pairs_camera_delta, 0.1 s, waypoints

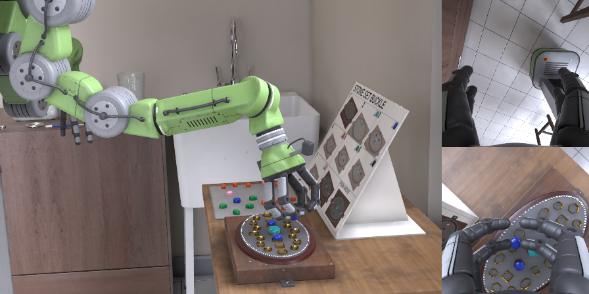R 159 139 1442, 35 93 -6, -66 20 -73, 12, tips 18 -14 130, 18 14 131, -18 15 131, -18 -15 131. L -440 -34 2213, 4 97 23, 48 18 -86, 126, tips 18 74 147, 18 -74 147, -18 -74 147, -18 74 147. Base. Camera 541, -4 -97 -23

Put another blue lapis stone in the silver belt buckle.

R: position x=+3 y=+10 z=-9 rotation rx=-0.2 ry=+0.3 rz=-0.1 grip=-1 thumb thumb_x=+0 thumb_y=+0 thumb_z=+1 index index_x=+0 index_y=+0 index_z=+0 middle middle_x=+0 middle_y=-6 middle_z=-3 ring ring_x=+0 ring_y=+6 ring_z=-2 | L: position x=+0 y=+0 z=+0 | base forward=+0 left=+0 turn_left=+0.0
